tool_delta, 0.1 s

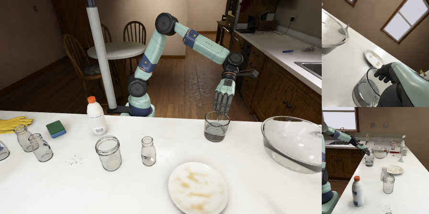R 275 441 632, -13 95 -27, -39 -30 -87, 78, tips 15 1 124, 21 94 126, 4 94 125, -12 94 122, -28 95 107. Camera 554, -1 55 84, 100 3 0

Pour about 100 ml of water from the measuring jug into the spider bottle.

R500490531500500500501t500500500i500500499r500500500l500500500
